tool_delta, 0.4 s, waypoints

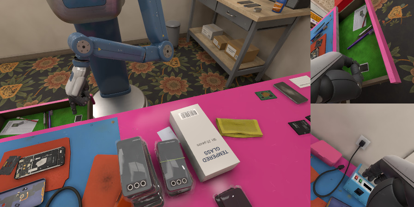R -418 305 160, 2 100 -10, 27 -10 -96, 136, tips 21 -16 175, 30 148 177, 6 149 178, -18 150 173, -40 147 146. L -321 561 523, 33 94 3, 75 -28 60, 0, tips 40 -118 123, 32 -169 167, 9 -62 105, -14 -57 94, -30 -54 86. Camera 1327, -1 75 67, 100 1 0

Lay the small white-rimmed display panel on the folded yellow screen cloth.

R500500499t500500500 L508487541501500500501t500500500i500499499m500500500r500500500l501500500
